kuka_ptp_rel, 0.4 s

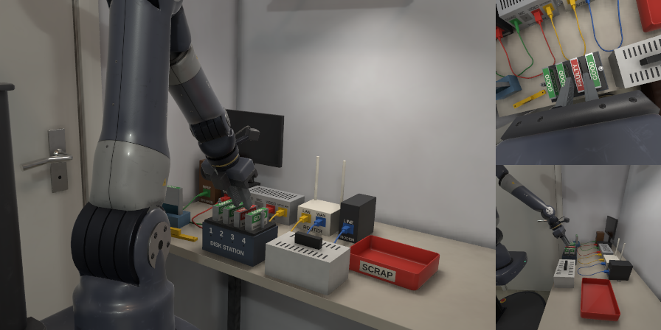R joints -17 17 111 -24 25 39, 485 89 134, 51 -2 -86, -4 -100 0, 21. Torso joints 445. Camera -370 -500 460, 81 54 -23, 56 -83 3

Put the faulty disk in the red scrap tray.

PTP_REL {A1 0.73, A2 4.38, A3 -0.96, A4 -2.89, A5 -3.33, A6 2.61}
